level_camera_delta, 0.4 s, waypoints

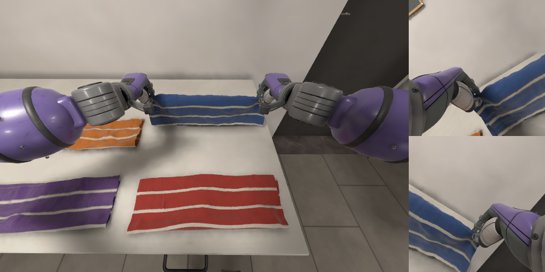R 186 331 414, -5 90 43, 1 -43 90, 0, tips 16 44 122, 22 56 125, 4 54 124, -13 52 122. L -177 331 415, 5 90 44, 2 44 -90, 0, tips 16 -44 122, 21 -57 125, 4 -56 123, -13 -53 122. Base. Head 0 52. Camera 1279, 0 79 62, 100 0 0

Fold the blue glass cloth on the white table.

R500539475513500500500t501510496i498492497m500499500r500500500 L500539475513500500500t500493497i500507498m500501500r500500500 B500500500 E500501
